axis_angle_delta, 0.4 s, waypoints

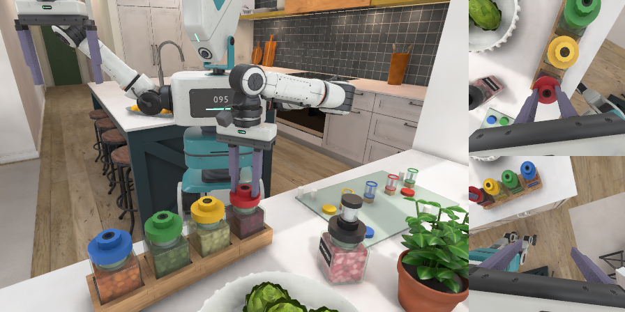R 342 -376 408, 0 0 -100, 0 -100 0, 128. L 481 37 160, 0 -1 -100, -51 -86 1, 42. Base. Camera 1075 -47 500, -92 9 -39, 10 100 0

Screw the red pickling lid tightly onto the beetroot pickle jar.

right position: 0.0 0.0 0.0
left position: 0.0 0.1 -0.1; rotation: 0.00 0.00 -1.00 2.0; gripper: 5.7
base: 0.0 0.0 0.0
